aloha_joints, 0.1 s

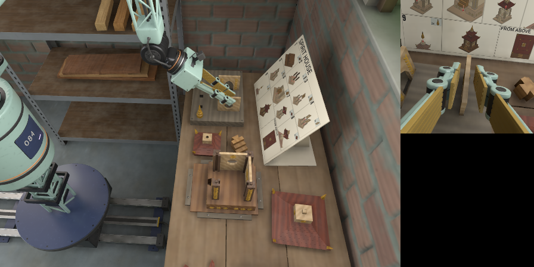R joints -20 51 125 21 -46 -2, 858 205 113, 76 0 -66, 0 -100 0, 26. Torso joints 202. Camera 812 -578 941, -5 59 -81, 100 6 -2
[-0.345, 0.896, 2.186, 0.367, -0.800, -0.028, 0.15, 0.202]

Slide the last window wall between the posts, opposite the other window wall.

[-0.343, 0.904, 2.181, 0.361, -0.803, -0.025, 0.15, 0.202]
